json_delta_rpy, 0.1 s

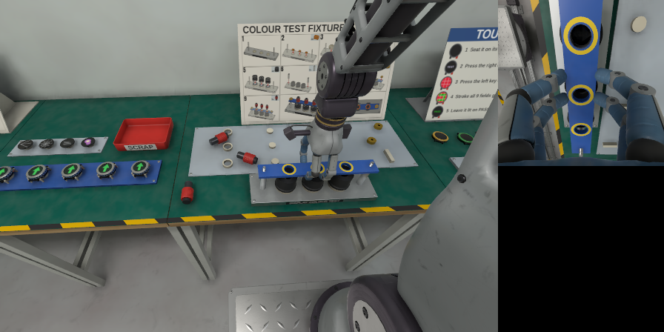R 648 -5 96, 0 -1 -100, 100 2 0, 34, tips 18 -25 146, 18 25 146, -18 24 146, -18 -25 146. Base. Head -4 51. Camera 298 185 546, 63 -4 -78, -7 -100 0

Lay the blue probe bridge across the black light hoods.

{"arm": {"position": {"x": 0.1, "y": -0.6, "z": -2.1}, "grip": 0.15}}
